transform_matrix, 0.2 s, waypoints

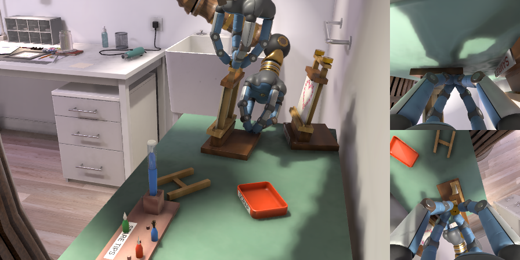R 564 214 1068, -16 5 -99, -20 98 8, 17, tips 0 -19 178, 18 5 178, -9 17 178, -18 -9 178. L 626 309 853, -23 -71 -67, 82 22 -52, 3, tips 0 8 175, 10 -4 175, -2 -15 179, -15 -1 178. Camera 555 -733 1283, -8 92 -39, 100 9 1
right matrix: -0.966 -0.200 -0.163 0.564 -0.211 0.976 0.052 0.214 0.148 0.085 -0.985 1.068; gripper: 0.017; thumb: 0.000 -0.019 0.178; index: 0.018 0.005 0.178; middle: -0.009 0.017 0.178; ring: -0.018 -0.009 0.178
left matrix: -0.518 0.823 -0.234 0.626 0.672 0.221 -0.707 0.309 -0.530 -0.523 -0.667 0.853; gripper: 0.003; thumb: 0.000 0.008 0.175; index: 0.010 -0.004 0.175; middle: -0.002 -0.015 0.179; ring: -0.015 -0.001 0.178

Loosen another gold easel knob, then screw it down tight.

right matrix: -0.789 -0.592 -0.165 0.562 -0.607 0.793 0.057 0.216 0.097 0.145 -0.985 1.068; gripper: 0.003; thumb: -0.002 -0.007 0.172; index: 0.005 -0.009 0.170; middle: 0.008 0.001 0.169; ring: -0.003 0.008 0.169
left matrix: -0.518 0.822 -0.237 0.623 0.674 0.221 -0.705 0.308 -0.527 -0.525 -0.668 0.848; gripper: 0.009; thumb: 0.000 0.014 0.179; index: 0.013 0.000 0.177; middle: 0.000 -0.014 0.178; ring: -0.014 0.000 0.178
